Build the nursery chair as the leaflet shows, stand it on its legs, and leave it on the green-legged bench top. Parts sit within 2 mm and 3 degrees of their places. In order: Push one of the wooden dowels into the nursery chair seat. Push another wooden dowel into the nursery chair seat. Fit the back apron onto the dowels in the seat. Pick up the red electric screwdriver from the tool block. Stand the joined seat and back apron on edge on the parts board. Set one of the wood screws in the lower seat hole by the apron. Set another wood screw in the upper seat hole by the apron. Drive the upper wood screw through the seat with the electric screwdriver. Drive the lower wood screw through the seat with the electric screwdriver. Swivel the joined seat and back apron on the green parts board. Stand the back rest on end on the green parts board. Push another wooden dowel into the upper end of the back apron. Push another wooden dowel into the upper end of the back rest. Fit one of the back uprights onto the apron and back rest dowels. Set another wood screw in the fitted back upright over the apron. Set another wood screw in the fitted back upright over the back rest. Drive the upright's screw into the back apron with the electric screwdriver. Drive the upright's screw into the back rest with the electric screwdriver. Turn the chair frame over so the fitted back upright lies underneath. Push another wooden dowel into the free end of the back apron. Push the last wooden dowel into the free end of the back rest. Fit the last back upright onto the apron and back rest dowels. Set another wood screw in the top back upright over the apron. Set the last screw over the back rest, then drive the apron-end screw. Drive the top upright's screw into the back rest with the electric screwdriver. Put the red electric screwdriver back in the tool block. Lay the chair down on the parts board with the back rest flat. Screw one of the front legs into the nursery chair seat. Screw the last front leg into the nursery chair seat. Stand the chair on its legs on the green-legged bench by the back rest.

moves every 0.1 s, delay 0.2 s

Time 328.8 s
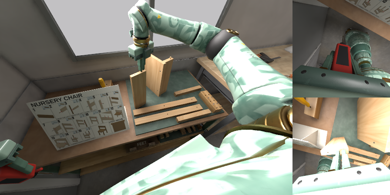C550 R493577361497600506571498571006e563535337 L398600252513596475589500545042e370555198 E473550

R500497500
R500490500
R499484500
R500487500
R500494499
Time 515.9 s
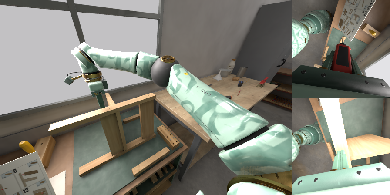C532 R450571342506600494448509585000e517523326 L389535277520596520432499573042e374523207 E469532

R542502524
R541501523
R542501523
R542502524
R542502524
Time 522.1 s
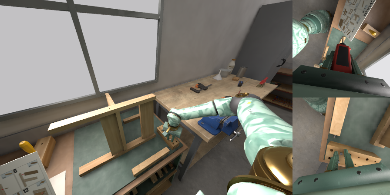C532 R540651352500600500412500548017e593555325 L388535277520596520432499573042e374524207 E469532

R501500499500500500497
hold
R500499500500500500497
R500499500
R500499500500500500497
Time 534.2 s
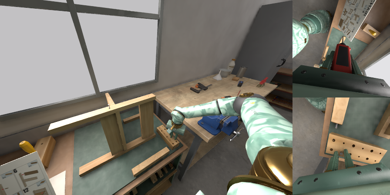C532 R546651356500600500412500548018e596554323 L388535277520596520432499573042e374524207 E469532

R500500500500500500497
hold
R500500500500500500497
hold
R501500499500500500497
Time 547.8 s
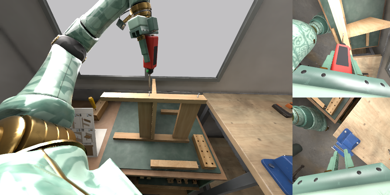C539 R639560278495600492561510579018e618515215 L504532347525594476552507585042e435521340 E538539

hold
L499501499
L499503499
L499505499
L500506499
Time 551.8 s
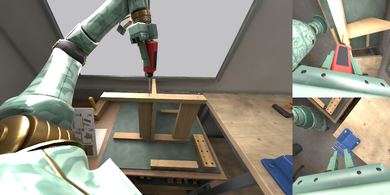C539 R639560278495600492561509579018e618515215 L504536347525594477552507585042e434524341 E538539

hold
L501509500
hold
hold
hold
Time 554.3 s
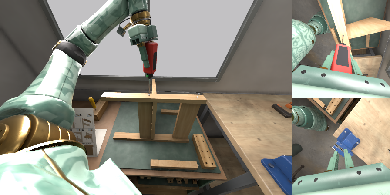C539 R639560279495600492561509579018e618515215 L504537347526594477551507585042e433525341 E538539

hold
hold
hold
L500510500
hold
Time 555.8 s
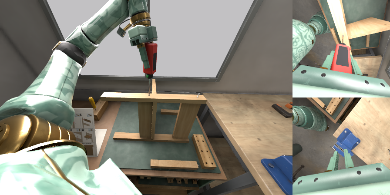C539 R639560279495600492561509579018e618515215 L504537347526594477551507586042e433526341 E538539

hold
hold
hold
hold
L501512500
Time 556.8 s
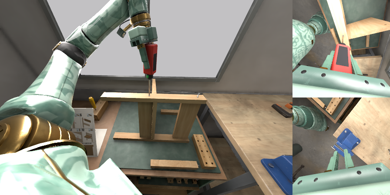C539 R639560279495600492561509579018e618515216 L504538347526594477551506586042e433526341 E538539

hold
L501514500
hold
hold
L501514500
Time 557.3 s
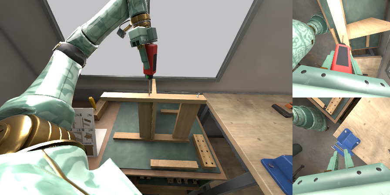C539 R639560279495600492561509579018e618515216 L504538347526594477551507586042e433526341 E538539

hold
hold
hold
hold
L501513500
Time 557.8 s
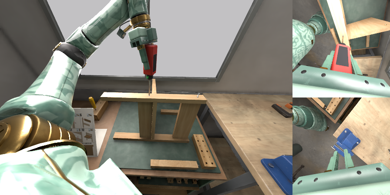C539 R639560279495600492561509579018e618515216 L504538347526594477551507586042e433526341 E538539

hold
L501513500
hold
L501514500
hold
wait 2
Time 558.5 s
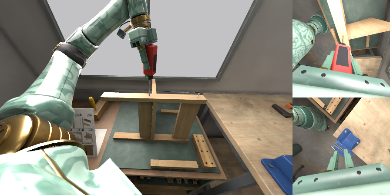C539 R639560279495600492561509579018e618515216 L504538347526594477551507586042e433526341 E538539

hold
L501515500
hold
hold
hold
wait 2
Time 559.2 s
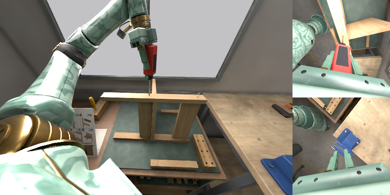C539 R639560279495600492561509579018e618515216 L504538347526594477551507586042e432527341 E538539

L501516500
hold
hold
L501515500
hold
L501514501
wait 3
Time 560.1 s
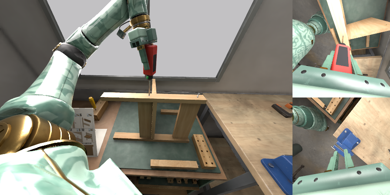C539 R639560279495600492561509579018e618515216 L504538347526594477551507586042e432527341 E538539

hold
L501504501
L501495502
L501487502
L500481501
L499485500
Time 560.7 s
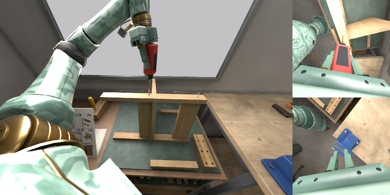C539 R639560278495600491561510579018e617515215 L504537347524594475553509585042e433525340 E538539

L499492500
L500497500
hold
hold
hold
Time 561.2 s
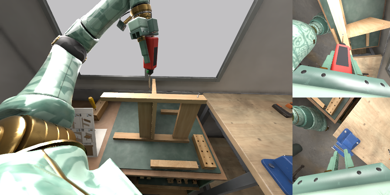C539 R639560278495600491561510579018e617515215 L504533347525594476553508585042e435521340 E538539

hold
L504487500500499500500
L511476500500497500500
L527477499500493501500
L543488498501489501500
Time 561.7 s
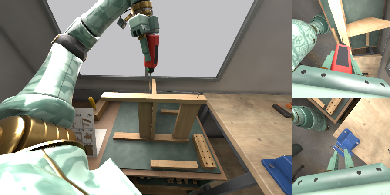C539 R639560278495600491561510579018e618515215 L505529347525594476552508585042e436520339 E538539

L552494499501487501500
L553495499501486501500
L552494499500486501500
L552494499500486500500
L553494499501486500500
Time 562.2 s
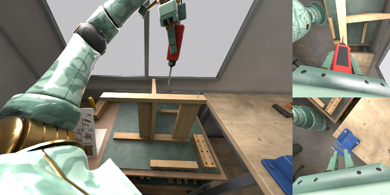C539 R639560278495600491561510579018e617515215 L528524348526595482533509594042e455514339 E538539

L553494499501486500500
L551494499501486500500
L547497499501487500500
L531508498501491500500
L514518498
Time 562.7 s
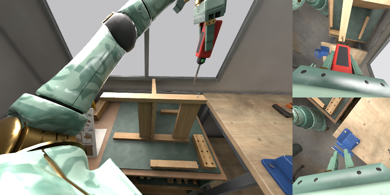C539 R639560278495600491561510579018e617515215 L555521348529595488509509599042e481508331 E538539

L503516500
L499508500
hold
L500499498
hold
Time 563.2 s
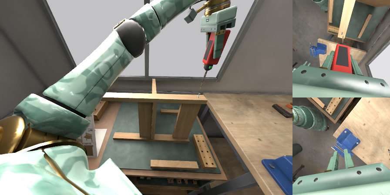C539 R639560278495600491561510579018e618515215 L562528347529595491503509600042e488512329 E538539

hold
hold
hold
hold
L499498498
hold
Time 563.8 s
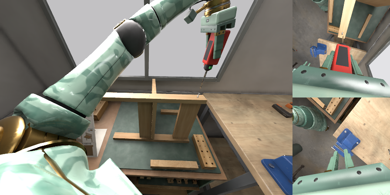C539 R639560278495600492561510579018e617515215 L562528347529595491504509600042e488512329 E538539

hold
hold
L497503496
L495507494
L495508495
L498505497499500500500
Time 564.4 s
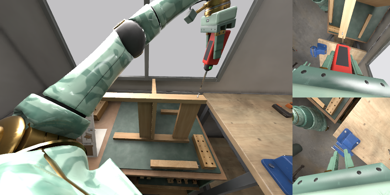C539 R639560278495600492561510579018e617515215 L561528346529595491504509600042e487512330 E538539

L500503498
L501503498
L501503499
L501502500
hold
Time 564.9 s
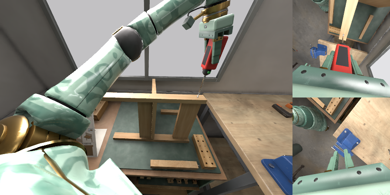C539 R639560278495600492561510579018e617515215 L561532345529595490503509599042e485516332 E538539

L500500499
hold
hold
hold
L499502499
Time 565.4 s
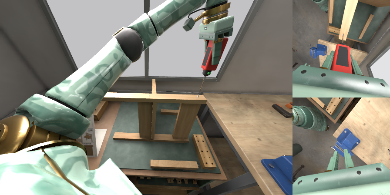C539 R639560278495600492561510579018e618515215 L561532345529595490503509600042e485516332 E538539

L499504499
L499506499
L499508499
L500511499
L500510499
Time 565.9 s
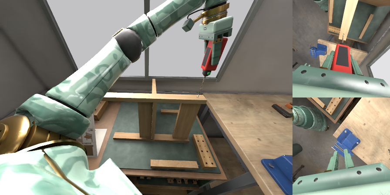C539 R639560278495600492561509579018e618515215 L561533345530595491504509600042e485517333 E538539

L500511499
hold
hold
hold
L501512499
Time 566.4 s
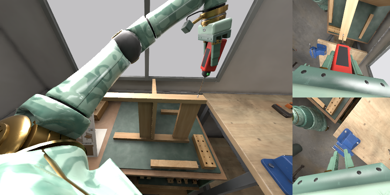C539 R639560279495600492561509579018e618515215 L561533345531595491503508600042e484518334 E538539

L501513498
hold
L501513499
hold
L501513499
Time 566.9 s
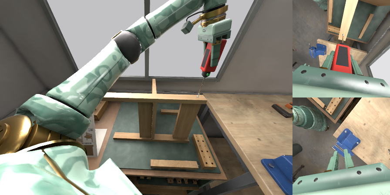C539 R639560279495600492561509579018e618515215 L561534345531595492503508600042e484518334 E538539

hold
hold
hold
L501512499
hold
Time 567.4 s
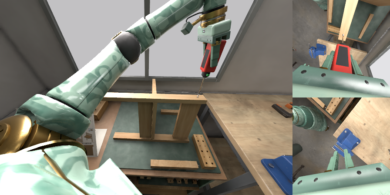C539 R639560278495600492561509579018e618515215 L561534345531595492503508600042e484519334 E538539

hold
L501512498
hold
hold
L501511499
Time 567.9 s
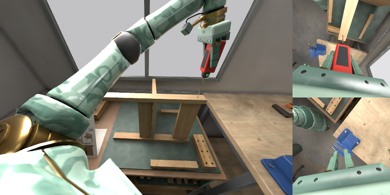C539 R639560278495600492561509579018e618515215 L561535345531595492503508600042e484519335 E538539

hold
hold
hold
hold
L500510499
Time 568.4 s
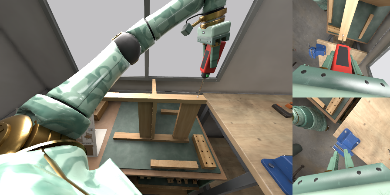C539 R639560278495600492561509579018e618515215 L561535345531595492502508600042e484519335 E538539

hold
L501510499
L501510498
hold
hold
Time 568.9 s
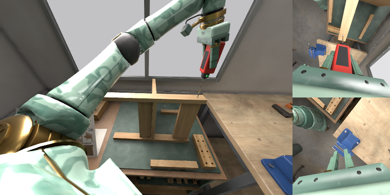C539 R639560278495600492561509579018e618515215 L561535345531595491502508600042e484519335 E538539

L500510499
hold
hold
hold
L501510498
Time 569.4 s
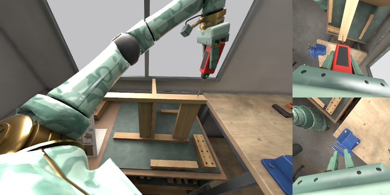C539 R639560278495600492561509579018e618515215 L561536345531595492502508600042e483520335 E538539

hold
hold
L501510499
hold
hold
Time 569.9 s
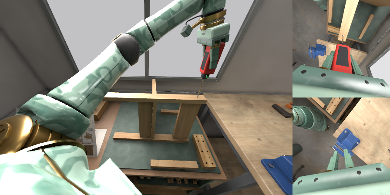C539 R639560278495600492561509579018e618515215 L561536345531595492502508600042e483520335 E538539

hold
hold
L500510499
hold
hold
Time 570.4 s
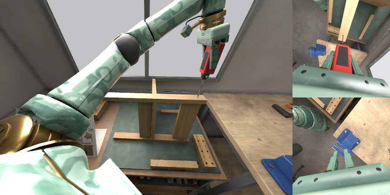C539 R639560278495600492561509579018e618515215 L561536345531595491502508600042e483520335 E538539

L501510499
hold
L501510498
hold
hold
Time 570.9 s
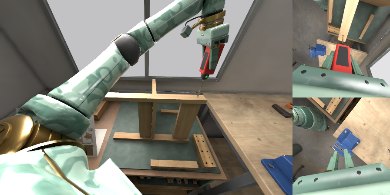C539 R639560278495600492561509579018e618515215 L561536345531595491502509600042e483520335 E538539

L501510499
hold
hold
L501510499
hold
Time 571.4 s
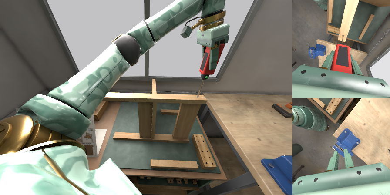C539 R639560278495600492561509579018e618515215 L561537345531595491502508600042e483520335 E538539

L500510499
hold
L501510499
L501511499
hold
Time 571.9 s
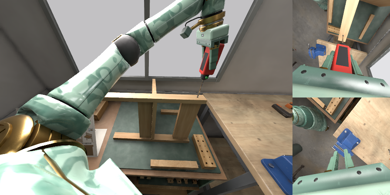C539 R639560278495600492561509579018e618515215 L561537345531595491502508600042e483521335 E538539

hold
hold
hold
hold
L501511499
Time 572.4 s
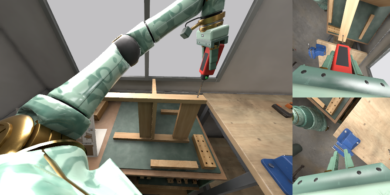C539 R639560278495600492561509579018e618515215 L561537345531595491502509600042e483521335 E538539

hold
hold
L501511499
hold
hold
